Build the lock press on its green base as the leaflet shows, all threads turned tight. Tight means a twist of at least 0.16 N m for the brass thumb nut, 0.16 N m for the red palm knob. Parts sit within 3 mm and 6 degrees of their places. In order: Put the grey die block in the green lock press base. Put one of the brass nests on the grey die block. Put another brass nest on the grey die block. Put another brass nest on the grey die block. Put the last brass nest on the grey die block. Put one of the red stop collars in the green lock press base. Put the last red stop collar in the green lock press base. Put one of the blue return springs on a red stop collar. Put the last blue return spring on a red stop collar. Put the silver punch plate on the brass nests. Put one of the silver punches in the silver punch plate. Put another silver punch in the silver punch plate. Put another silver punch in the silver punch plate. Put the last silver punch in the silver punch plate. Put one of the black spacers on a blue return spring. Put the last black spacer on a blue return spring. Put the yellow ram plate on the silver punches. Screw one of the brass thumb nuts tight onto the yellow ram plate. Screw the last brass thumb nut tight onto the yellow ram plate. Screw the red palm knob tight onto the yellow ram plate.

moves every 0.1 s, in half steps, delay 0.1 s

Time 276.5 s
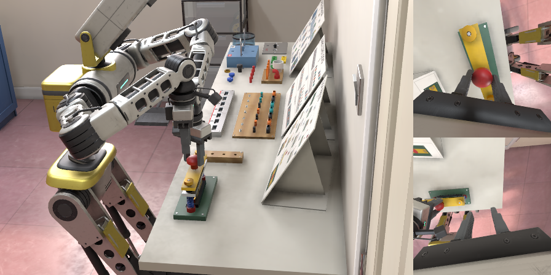C526 R479676590500600500499500400039e424645552 L481714638500600500422500563043e491636706

hold
hold
L500502500501550498500
L500502500501600498500
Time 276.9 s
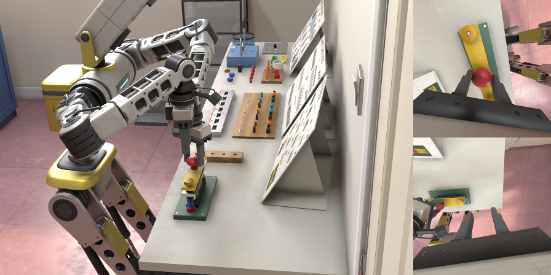C526 R479676590500600500499500400039e424645552 L481714638500600500422500563043e491637706

L502502501500618500500
L502502501500618500500
L502502501501618498500
L502502501501620498500
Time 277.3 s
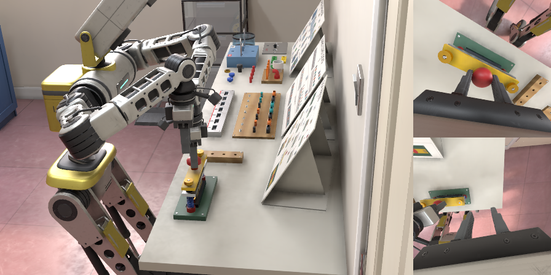C526 R479676590500600500499500400039e424645552 L481714638500600500502500600043e493641707

L502502501500620500500
L502502501500620500500
L502502501501620498500
L502502501501618498500
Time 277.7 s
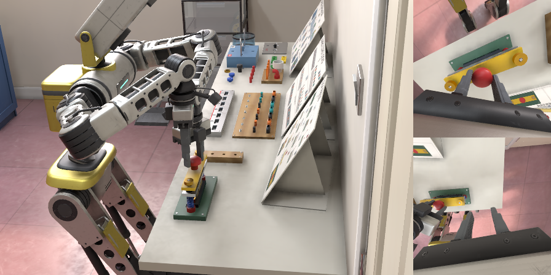C526 R479676590500600500499500400039e424645552 L481714638500600500580500560043e494645708

L502502501500618500500
L502502501500618500500
L502502501500618500500
L502502501500620500500
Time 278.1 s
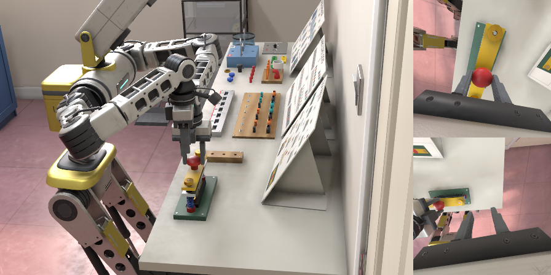C526 R479676590500600500499500400039e424645552 L481714638500600500597500476043e495649709

L502502501500620500500
L502502501500618500500
L502500501500618500500
L500500500500618500500
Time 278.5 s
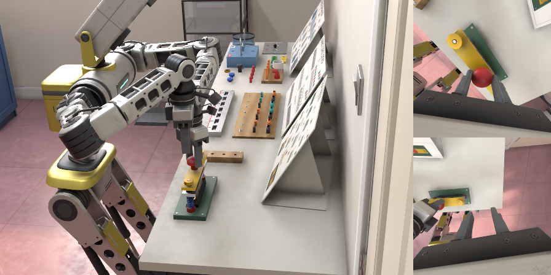C526 R479676590500600500499500400039e424645552 L481714639500600500542500409043e495652709

L500500500498620499500
L500500500498620499500
L501500498500618500500
L501500498500618500500
